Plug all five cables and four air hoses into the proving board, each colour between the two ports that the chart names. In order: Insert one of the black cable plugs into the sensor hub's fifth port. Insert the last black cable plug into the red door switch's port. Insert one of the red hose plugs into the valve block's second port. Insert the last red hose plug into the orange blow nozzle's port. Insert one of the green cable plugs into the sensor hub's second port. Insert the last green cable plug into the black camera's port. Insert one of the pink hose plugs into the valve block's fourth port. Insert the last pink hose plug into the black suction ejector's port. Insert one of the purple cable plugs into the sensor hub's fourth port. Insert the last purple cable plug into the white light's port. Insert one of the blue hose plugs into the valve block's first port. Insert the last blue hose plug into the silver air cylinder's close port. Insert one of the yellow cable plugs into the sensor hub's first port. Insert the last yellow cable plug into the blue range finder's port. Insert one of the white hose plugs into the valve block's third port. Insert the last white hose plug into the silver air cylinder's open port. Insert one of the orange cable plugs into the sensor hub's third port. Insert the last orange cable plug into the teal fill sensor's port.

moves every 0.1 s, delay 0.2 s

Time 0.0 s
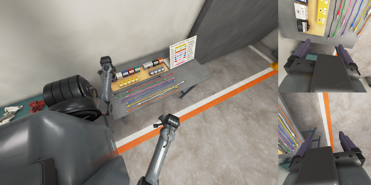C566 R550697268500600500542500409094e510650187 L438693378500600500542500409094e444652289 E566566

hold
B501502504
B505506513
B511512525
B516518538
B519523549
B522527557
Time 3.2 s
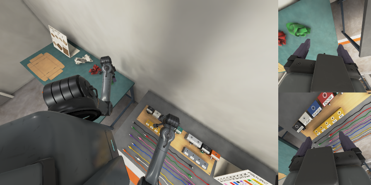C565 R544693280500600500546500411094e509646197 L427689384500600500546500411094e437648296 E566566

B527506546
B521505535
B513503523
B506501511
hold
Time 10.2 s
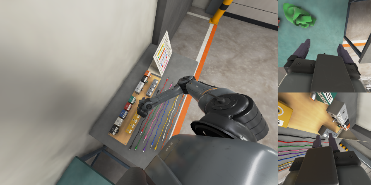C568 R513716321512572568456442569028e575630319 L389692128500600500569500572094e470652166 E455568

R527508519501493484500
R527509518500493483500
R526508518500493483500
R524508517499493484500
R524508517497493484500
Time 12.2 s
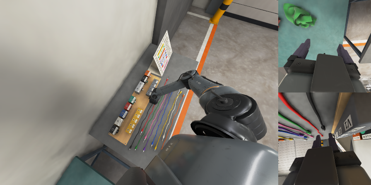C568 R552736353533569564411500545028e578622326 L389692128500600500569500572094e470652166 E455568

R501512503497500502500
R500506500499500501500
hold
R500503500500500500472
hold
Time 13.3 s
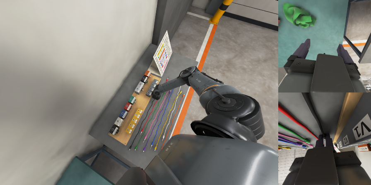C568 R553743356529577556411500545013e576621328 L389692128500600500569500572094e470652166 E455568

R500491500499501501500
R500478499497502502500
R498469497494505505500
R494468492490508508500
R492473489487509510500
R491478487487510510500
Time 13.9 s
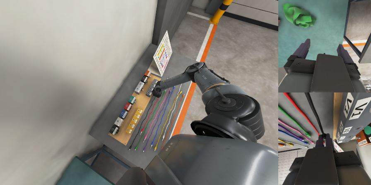C568 R555728348527583549414498551013e585610324 L389687124500600500570500571094e470647161 E455568

R489482485488511510500
R486484483489512510500
R484486481489512510500
R484488481489512511500
R483490479490513511500e507491501
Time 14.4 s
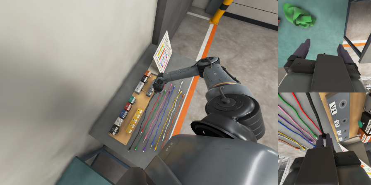C568 R548716339515596521429496570013e596600326 L389687124500600500570500571094e470647161 E455568

R482492479491513511500e506492501
R479494479492513512500
R480495478493513512500
R480496478493513512500
R480497479493513512500
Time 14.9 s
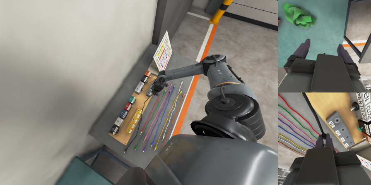C568 R536716334499600505446495584013e597602333 L389692128500600500569500572094e470652166 E455568

R480498480494513513500
R480499479495513513500
R479499479496513514500
R479499480497514514500
R480499481497513514500
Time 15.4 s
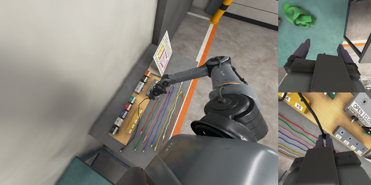C568 R525715322475597496471496595013e602602330 L389692128500600500569500572094e470652166 E455568

R479500481498512514500
R479500481499512515500
R480501481499512515500
R481501481499512516500
R481502483500511516500
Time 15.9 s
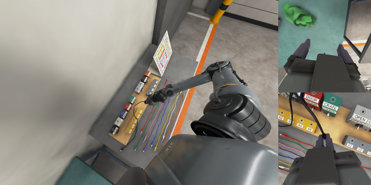C568 R513715311450586501496496600013e606606325 L389692128500600500569500572094e470652166 E455568

R481503483501511516500e497524483
R481505482501510516500
R481511481501508514500
R482518480501507512500
R487519487501504507500
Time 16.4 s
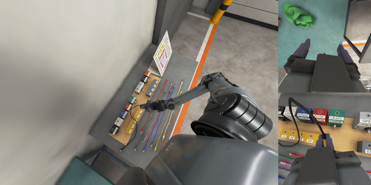C568 R501718300426566514519500598013e605622313 L389692128500600500569500572094e470652166 E455568

R495516494
R499508500
R500503500
R500501500500500500500
R500500500
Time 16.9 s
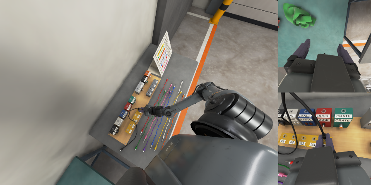C568 R498724297423561518522500597013e601629307 L389692128500600500569500572094e470652166 E455568

hold
hold
hold
hold
hold
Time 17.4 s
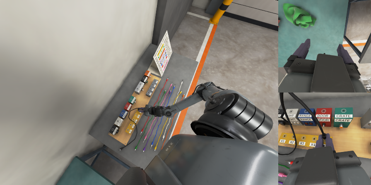C568 R498724297423561518522500597013e601630307 L389692128500600500569500572094e470652166 E455568

R500506500
R500511500500500499500
R500510499
R500507500
R501506500
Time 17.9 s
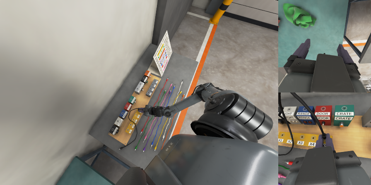C568 R498727297423562518522500597013e600631306 L389692128500600500569500572094e470652166 E455568

R500507499
R500506499500500499500
R500504499
hold
hold
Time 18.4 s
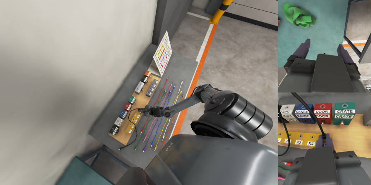C568 R498729297423561518522500597013e599632305 L389692128500600500569500572094e470652166 E455568

hold
R501506498499500498500
R502509498499500497500
R503511497
R503511497499499497500
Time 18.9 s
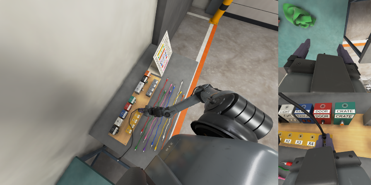C568 R498730297423562518523500597013e599632305 L389692128500600500569500572094e470652166 E455568

R503509497
R503508497
R501504498500500499500
R499500500500500500500
R499499500500500500500
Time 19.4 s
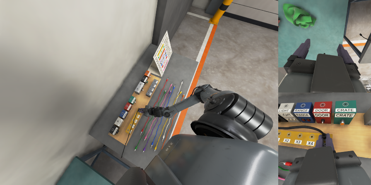C568 R498731297423562518522499597013e599633304 L389693128500600500569500572094e470652166 E455568

hold
R499499500500500501500
hold
hold
hold
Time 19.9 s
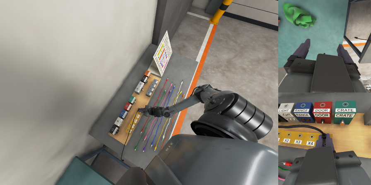C568 R498731297423562518522499598013e599632305 L389692128500600500569500572094e470652166 E455568

hold
hold
hold
hold
hold
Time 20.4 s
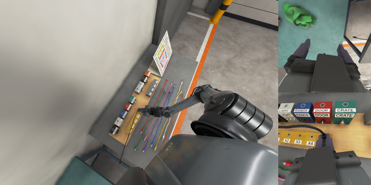C568 R498731297423562518522499597013e599633304 L389692128500600500569500572094e470652166 E455568

hold
hold
hold
hold
hold
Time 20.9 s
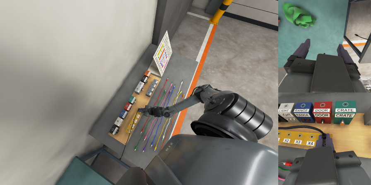C568 R498731297423562518522499597013e599633304 L389692128500600500569500572094e470652166 E455568

hold
hold
hold
hold
hold
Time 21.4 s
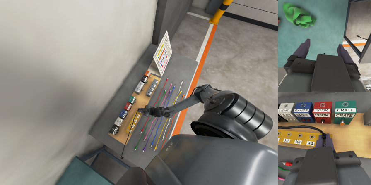C568 R498731297423562518522499597013e599633304 L389692128500600500569500572094e470652166 E455568

hold
hold
hold
hold
hold
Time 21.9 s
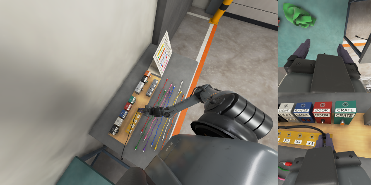C568 R498731297423562518522499597013e599633304 L389692128500600500569500572094e470652166 E455568

hold
hold
hold
hold
hold
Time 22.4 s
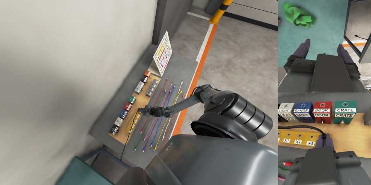C568 R498731297423562518522499597013e599633304 L389692128500600500569500572094e470652166 E455568

hold
hold
R499500500
R500501499500500500515
hold
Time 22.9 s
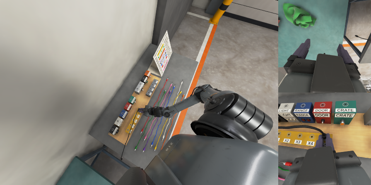C568 R498731297423562518522499597013e599633304 L389692128500600500569500572094e470652166 E455568

hold
hold
hold
R500501500
Re498499504
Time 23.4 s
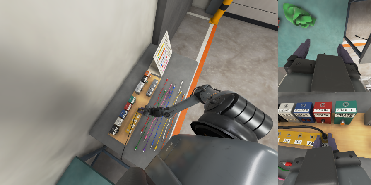C568 R498731296423562518522499597028e599633304 L389692128500600500569500572094e470652166 E455568

Re495498507
Re494498509
Re493498509
R505495499
R513485498
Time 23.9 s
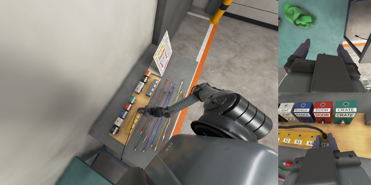C568 R498731297423562518522499597028e597632307 L389692128500600500569500572094e470652166 E455568

R524476494499502501500
R530467490497504502500
R530466486495508503500
R523471486492512505500
R516475484490514506500
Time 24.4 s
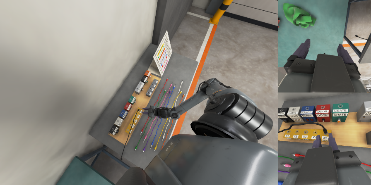C568 R511717293423561520529504596028e608622310 L389692128500600500569500572094e470652166 E455568

R511478483489515506500
R507480481488515505500
R502482477487513505500
R498484474486512505500
R494487472486512504500
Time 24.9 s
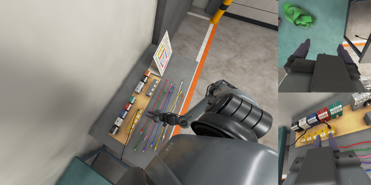C568 R517705282424559527551528581028e615621304 L389692128500600500569500572094e470652166 E455568

R489490471485512503500
R486492470484511503500
R483494471484510503500e492516484
R481497471484509502500e489516485
R479499471484508501500e489516484
